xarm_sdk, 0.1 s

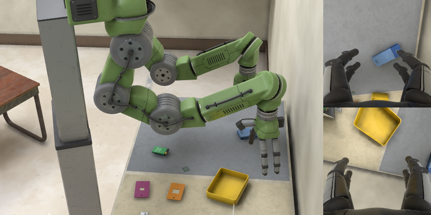R 450 -282 132, 0 1 -100, 8 100 1, 126, tips 18 -74 147, 18 74 147, -18 74 147, -18 -74 147. L 508 36 91, 0 0 -100, 85 -53 0, 90, tips 18 56 147, 18 -51 147, -18 -51 147, -18 51 147. Base. Camera -83 -1471 1181, 15 82 -56, 98 -21 -4
right.set_servo_cartesian([449.9, -282.2, 131.9, 179.4, 0.1, 175.7])
right.set_gripper_position(850)
right.move_thumb(18.4, -73.9, 146.7)
right.move_index(18.4, 73.6, 146.7)
right.move_middle(-18.4, 73.7, 146.7)
right.move_ring(-18.4, -73.7, 146.7)
left.set_servo_cartesian([508.4, 36.5, 91.2, 179.8, -0.2, 58.2])
left.set_gripper_position(609)
left.move_thumb(18.4, 55.5, 147.0)
left.move_index(18.4, -50.7, 146.9)
left.move_middle(-18.4, -50.7, 146.9)
left.move_ring(-18.4, 50.8, 146.9)
base.move(0.0, 0.0, 0.0)

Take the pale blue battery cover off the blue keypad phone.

right.set_servo_cartesian([477.2, -247.5, 116.1, 178.8, 0.9, 173.7])
right.move_ring(-18.4, -73.6, 146.7)
left.set_servo_cartesian([508.5, 27.2, 84.4, 179.5, 0.1, 82.2])
left.set_gripper_position(501)
left.move_thumb(18.4, 48.5, 147.0)
left.move_index(18.4, -39.7, 146.9)
left.move_middle(-18.4, -39.7, 146.9)
left.move_ring(-18.4, 39.7, 146.9)
base.move(-0.2, 0.1, 0.0)
